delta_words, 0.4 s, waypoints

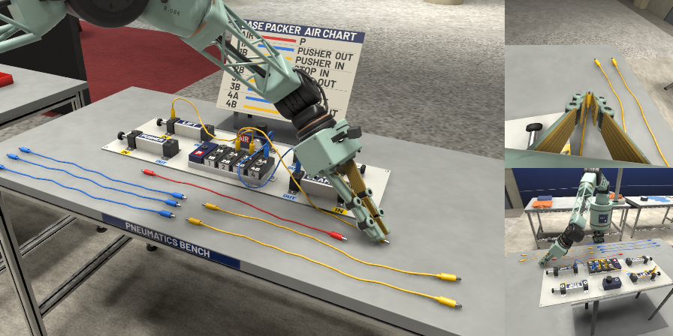R 282 539 701, 53 71 -47, -66 0 -75, 12. Camera 567, 1 49 87, 100 -3 0

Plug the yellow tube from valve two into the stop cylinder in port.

R left 12 up 101 away 46 tipaway 21 cw 13 tipleft 5 close 12
